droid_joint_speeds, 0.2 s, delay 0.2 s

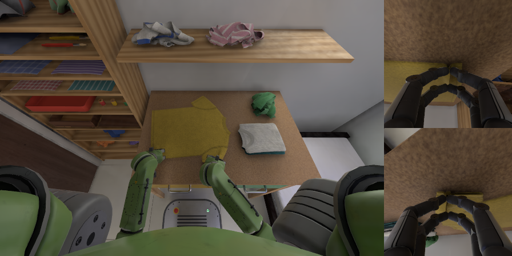R joints -40 -46 37 110 120 103 119, 351 -125 823, 48 -21 -85, 40 92 0, 0, tips 18 -10 143, 18 5 141, -18 6 141, -18 -6 141. L joints -6 -34 14 125 19 -88 -51, 397 195 823, 52 6 -85, -12 99 0, 0, tips 18 10 142, 18 -6 140, -18 -6 140, -18 5 140. Torso joints 718. Base. Head 0 57. Camera 100 0 1551, 54 0 -84, 0 -100 0

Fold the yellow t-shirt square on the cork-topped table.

[0.00, 0.00, 0.00, 0.00, 0.00, 0.00, 0.00, 1.00, 0.000, 0.007, -0.003, 0.000, -0.005, -0.002, 0.000, -0.007, 0.000, 0.000, 0.007, 0.000, -0.06, -0.01, 0.00, 0.00, -0.03, -0.01, 0.07, 1.00, 0.000, -0.006, -0.002, 0.000, 0.006, 0.000, 0.000, 0.005, 0.002, 0.000, -0.005, 0.002, 0.000, 0.000, 0.000, 0.00, 0.00, 0.00]
